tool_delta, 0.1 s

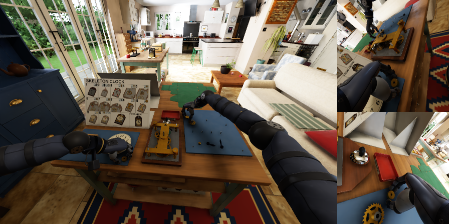R 131 488 600, 0 100 0, -65 -1 76, 28, tips 15 25 124, 24 69 125, 6 68 125, -10 40 62, -21 39 57. L -210 493 293, 0 100 1, -76 1 -65, 28, tips 15 -26 124, 24 -68 126, 6 -69 125, -10 -40 63, -21 -40 57. Base. Camera 514, 0 60 80, 100 0 0

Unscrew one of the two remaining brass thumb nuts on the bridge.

R500500498500500500501t500500500i500500500m500500500r500500502l500500502 L500500497500500500501t500500500i500500500m500500500r500500503l500500502
